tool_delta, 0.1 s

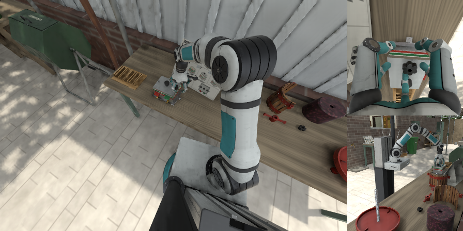R 44 649 543, 0 100 1, -98 0 -22, 80, tips 0 -47 147, 45 -14 146, 28 38 146, -28 40 147, -44 -14 146. Base. Camera 778, 0 90 43, 100 0 0

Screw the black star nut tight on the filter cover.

R505478500500500498499t500500500i501500500m500500500r501497500l500500500 B500500500
